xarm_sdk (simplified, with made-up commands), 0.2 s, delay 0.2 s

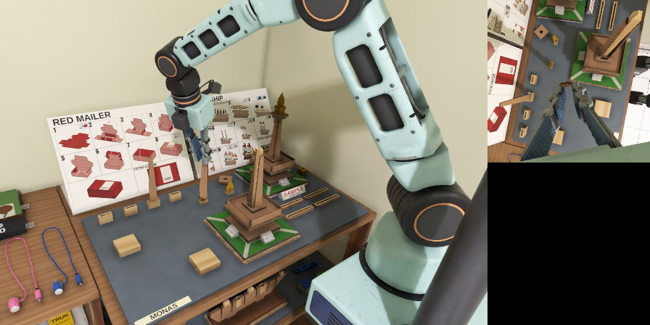R 535 130 263, 16 -31 -94, -90 -43 -1, 15. Base. Camera -141 525 674, 69 -55 -48, -59 -81 8
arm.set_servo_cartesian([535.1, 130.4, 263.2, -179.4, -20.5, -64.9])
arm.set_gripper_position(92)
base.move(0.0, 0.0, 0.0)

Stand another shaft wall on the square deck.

arm.set_servo_cartesian([470.3, 45.0, 267.5, -180.3, -19.9, -86.6])
arm.set_gripper_position(70)
base.move(0.0, 0.1, 0.0)
